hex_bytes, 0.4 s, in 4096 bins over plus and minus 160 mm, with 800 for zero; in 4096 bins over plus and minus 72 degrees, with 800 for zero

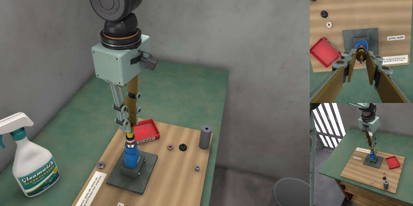R -76 477 524, 0 100 0, -51 0 -86, 26. Camera 727, 0 62 78, 100 0 0

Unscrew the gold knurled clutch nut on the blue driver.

7FE8008058017FDB45CB9
